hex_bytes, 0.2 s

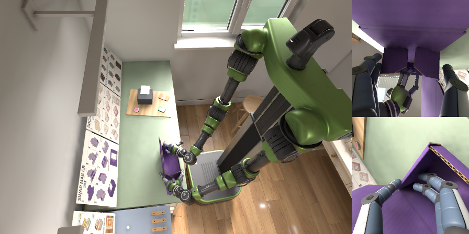R 19 1331 559, -45 80 40, 64 60 -48, 28, tips 0 -27 146, 12 23 147, -12 12 144. L 63 1348 386, -5 59 81, -100 2 -8, 126, tips 0 78 144, 12 -67 148, -12 -69 149. Base. Camera 1387, 5 85 52, 100 -6 0

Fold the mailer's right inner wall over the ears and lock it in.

800800800800800800EB28008008008008008008008008008E08546F07757FA797000800800800800800800800800800800800800
